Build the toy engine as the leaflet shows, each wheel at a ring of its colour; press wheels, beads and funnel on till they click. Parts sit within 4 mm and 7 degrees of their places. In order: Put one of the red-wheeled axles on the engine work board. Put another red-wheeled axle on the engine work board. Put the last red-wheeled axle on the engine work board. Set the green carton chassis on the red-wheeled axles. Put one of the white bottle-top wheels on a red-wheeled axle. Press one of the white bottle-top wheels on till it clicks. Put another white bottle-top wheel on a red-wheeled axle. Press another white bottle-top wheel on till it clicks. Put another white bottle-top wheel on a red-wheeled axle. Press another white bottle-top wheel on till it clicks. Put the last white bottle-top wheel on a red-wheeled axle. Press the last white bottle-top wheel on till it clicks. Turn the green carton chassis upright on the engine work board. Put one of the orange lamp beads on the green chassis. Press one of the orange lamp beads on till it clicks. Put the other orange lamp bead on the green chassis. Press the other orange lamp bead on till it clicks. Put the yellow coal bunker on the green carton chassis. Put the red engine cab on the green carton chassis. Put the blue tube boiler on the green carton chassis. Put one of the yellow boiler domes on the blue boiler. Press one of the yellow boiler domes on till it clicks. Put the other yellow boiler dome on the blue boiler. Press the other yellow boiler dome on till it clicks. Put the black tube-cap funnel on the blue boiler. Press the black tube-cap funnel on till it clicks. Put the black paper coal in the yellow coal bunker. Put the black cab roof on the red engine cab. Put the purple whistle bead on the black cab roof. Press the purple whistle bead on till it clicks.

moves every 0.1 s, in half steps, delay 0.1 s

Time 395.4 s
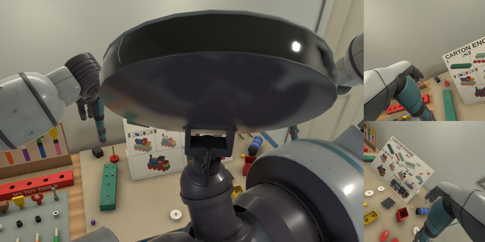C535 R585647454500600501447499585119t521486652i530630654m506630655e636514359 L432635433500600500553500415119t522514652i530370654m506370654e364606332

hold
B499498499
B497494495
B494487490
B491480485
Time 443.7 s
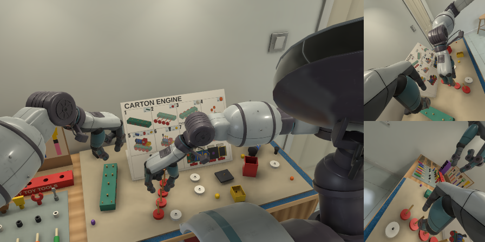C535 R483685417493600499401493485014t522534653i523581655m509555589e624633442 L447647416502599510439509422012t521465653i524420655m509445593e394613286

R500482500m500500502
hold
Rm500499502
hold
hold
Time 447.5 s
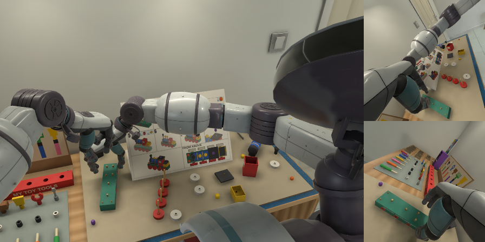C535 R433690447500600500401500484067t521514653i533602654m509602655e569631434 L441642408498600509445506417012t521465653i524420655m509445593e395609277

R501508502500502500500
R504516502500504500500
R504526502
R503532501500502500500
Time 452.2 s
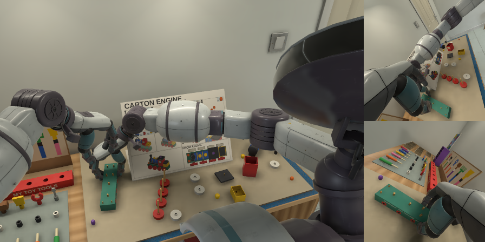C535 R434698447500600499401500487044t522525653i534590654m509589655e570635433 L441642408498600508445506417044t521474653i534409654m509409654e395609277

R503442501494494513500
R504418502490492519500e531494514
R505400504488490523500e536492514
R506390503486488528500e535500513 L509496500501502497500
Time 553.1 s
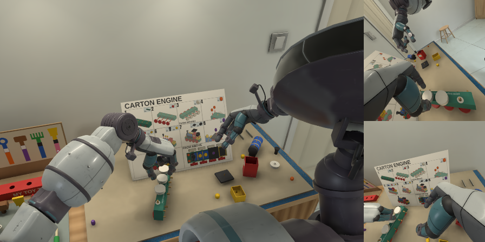C535 R537657447439570462484536592033t521520653i521595655m509554592e687621419 L484681428501600501409502457026t520474652i523410656m509445592e408652323

Lt501499501
Li500501499
hold
L501504502
L501508502t500499500i499501500
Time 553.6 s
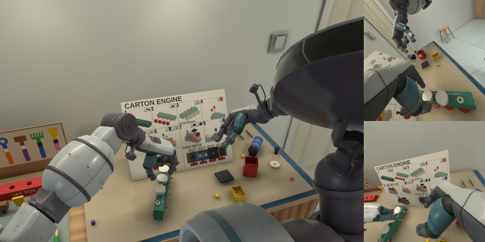C535 R537657447439570462484536592033t521520653i521595655m509554592e687621419 L484681428501600501410502457025t521474653i523410655m509446593e408652323

L501514502
L500518500
L500520500
L500518500
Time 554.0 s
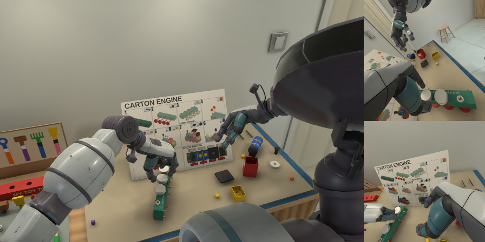C535 R537657447439570462484536592033t521520653i521595655m509554592e687621419 L484685428501600501409502458024t521473653i522411655m509446592e409653322

L500510500
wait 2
Lt500498500i500502500
Lt500495500i500505500
Lt500495500
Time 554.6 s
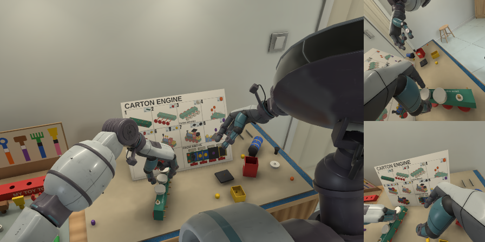C535 R537657447439570462484536592033t521520653i521595655m509554592e687621419 L484686428501600501409502458023t521473653i522412655m509446592e409654322

Lt500495500i501505500
Lt500499500i500502500
Lt501496499i501505499m500500499
Lt501493498i501508498m500501496
Li501507498
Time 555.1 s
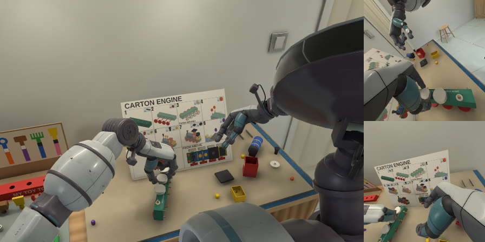C535 R537657447439570462484536592033t521520653i521595655m509554592e687621419 L484686428501600501409502458019t521470653i523415655m509446592e409654322

Lt500492499i501508499m500500496
Lt500492499m500500496
Lm500500496
L500494500m500500496
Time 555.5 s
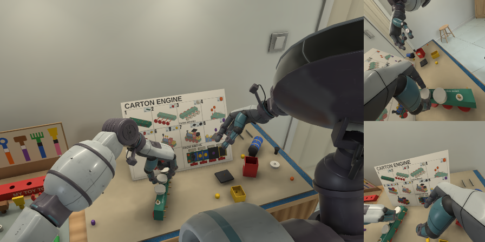C535 R537657447439570462484536592033t521520653i521595655m509554592e687621419 L484686428501600501409502458018t521469653i523416655m509446587e409654322

L500490500
Lm500500496
hold
hold
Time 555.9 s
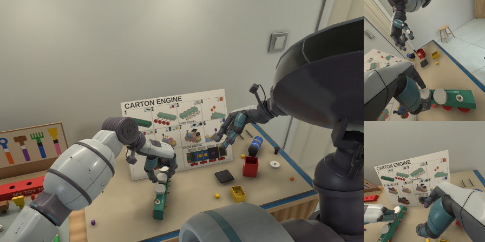C535 R537657447439570462484536592033t521520653i521595655m509554592e687621419 L484685428501600501410502457018t521469653i523416655m509446583e409654322

Lm500499498
L500498500
L500502500
L500508500t501492498m500498499
L500510500
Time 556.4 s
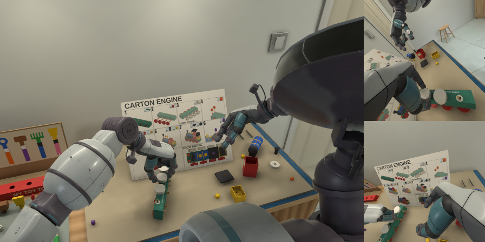C535 R537657447439570462484536592033t521520653i521595655m509554592e687621419 L484685428501600501409502457018t521469653i523416655m509446580e409654322

hold
hold
Lt501494499i501506498
Lt500498500i500502500
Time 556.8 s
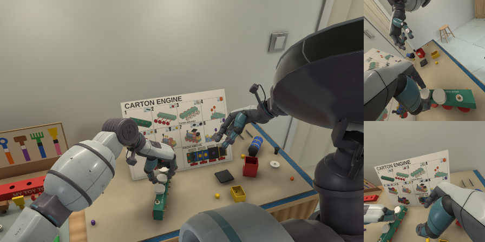C535 R537657447439570462484536592033t521520653i521595655m509554592e687621419 L484686428501600501409502458019t521469653i523415655m509444579e409654322

Lt500501500i500499500
hold
Lt500501500i500499500
Lt500501500i500499500
Lt500503500i499497500
Lt500507500i499493500m500501504
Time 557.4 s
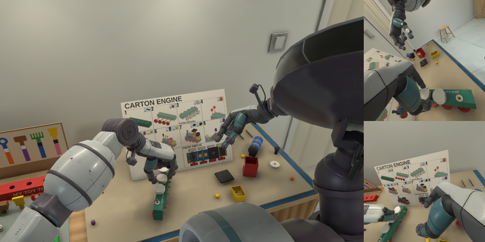C535 R537657447439570462484536592033t521520653i521595655m509554592e687621419 L484686428501600501409502458022t521471653i523413655m509444579e409654322

Lt500509500i499491499m500502509
Lm500502509
Lm500501509
hold
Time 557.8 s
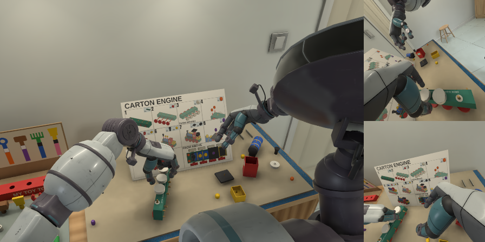C535 R537657447439570462484536592033t521520653i521595655m509554592e687621419 L484686428501600501409502458033t521479653i521405655m509446586e409654322

R503502501 L500498500m500499504
R515508506502500496500 L498490501
R529516511507498492500e515488489 L496476500500496500500e493484499
R552528519512498484500 L485456497498488501500e485472494
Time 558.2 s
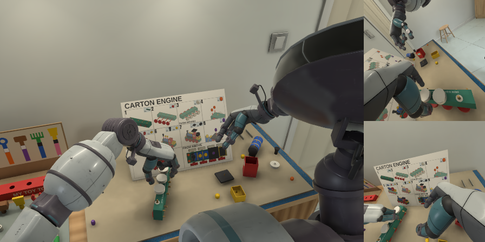C535 R538658447440571462484536592033t521520653i521595655m509554592e688621419 L484686428501600501409502458035t521480653i521404654m509445592e409654322

R574538525515498478500 L471436493498480501500
R587546529517500474500 L458424491499472503500
R590546529518498471500 L449416492498466504500
R590550529520498470500e532488471 L444416490498462504500
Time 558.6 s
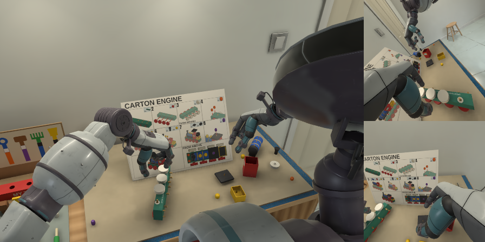C535 R553666452451582470488528595033t521520653i521595655m509554592e695619413 L478673427500600501416500445035t521480653i521404654m509445592e405647319

R589552532520498470500e530488472 L442416491498460504500
R589550532518498471500 L445418492499462503500
R588550530518498471500 L450424494498466501500
R588552530520498470500 L460442495498474501500
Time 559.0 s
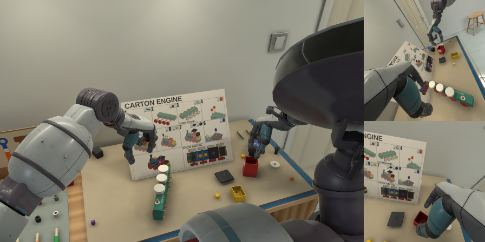C535 R573677459470594481491517598033t521520653i521595655m509554592e701617407 L466655425498600499435498424035t521480653i521404654m509445592e401637313

R588552530520498470500 L475462496498482504500
R585552528517500474500 L487480498499490503500
R578552527516500475500e518498478
R557544520512498481500
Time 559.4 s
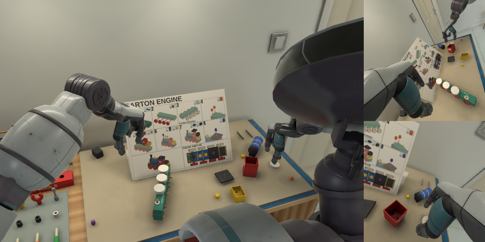C535 R592688466490599494493506600033t521520653i521595655m509554592e707618400 L460646425497600498447496415035t521480653i521404654m509445592e399632312

R535534513509498488500
R516524505505500493500
hold
R500502500
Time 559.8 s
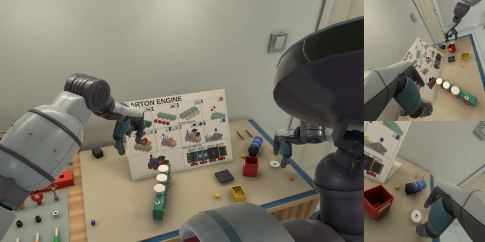C535 R602696469500600500492500600033t521520653i521595655m509554592e709618398 L460646425497600498447496415035t521480653i521404654m509445592e399632311

hold
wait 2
R496506498
R495512496498502501500
R490518494
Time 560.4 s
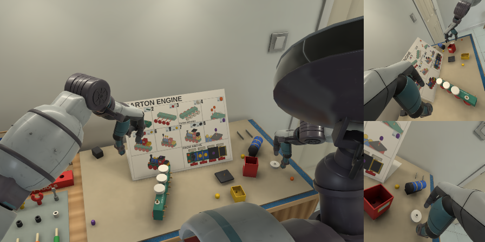C535 R601697469500600500492500600033t521520653i521595655m509554592e708619399 L460646425497600498447496415035t521480653i521404654m509445592e399632311

R486520496
R485518497
R487514498
R493512499
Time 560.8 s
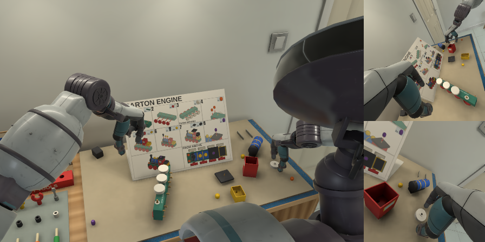C535 R599700468500600500493500600033t521520653i521595655m509554592e706621401 L460646425497600498447496415035t521480653i521404654m509445592e399632311

R497508499
hold
R500504500i500501500
R500504500500500500500
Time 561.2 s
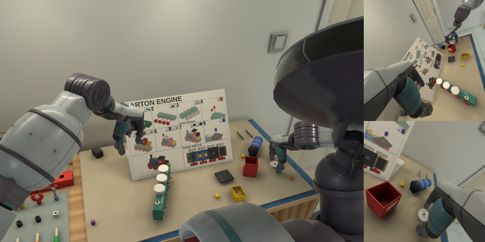C535 R598701468500600500493500600033t521520653i521595655m509554592e706621401 L460646424497600498447496415035t521480653i521404654m509445592e399632311

hold
hold
R500502500
R500498500
hold
